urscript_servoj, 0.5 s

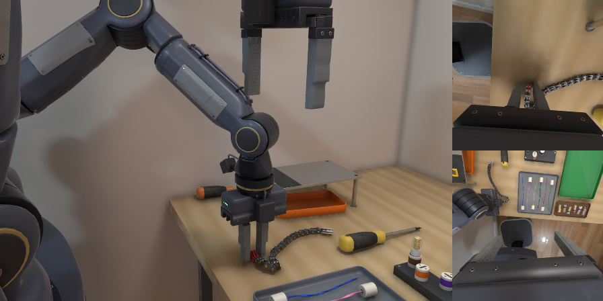R joints -21 10 -3 89 -19 88 19, 409 -195 342, 0 0 -100, 0 -100 0, 110. L joints -19 62 13 84 -39 51 -39, 483 -37 21, -1 0 -100, 100 -7 -1, 22. Torso joints 508. Camera 106 -575 410, 49 82 -28, 86 -51 -1
servoj([-0.3619, 0.1672, -0.0581, 1.5555, -0.3239, 1.5301, 0.3360]) # right
rq_move(0) # right
servoj([-0.3334, 1.0882, 0.2235, 1.4595, -0.6727, 0.8987, -0.6776]) # left
rq_move(203) # left
set_torso([0.508])

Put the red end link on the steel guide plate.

servoj([-0.3337, 1.0919, 0.2188, 1.4660, -0.6792, 0.8812, -0.6718]) # left
rq_move(254) # left
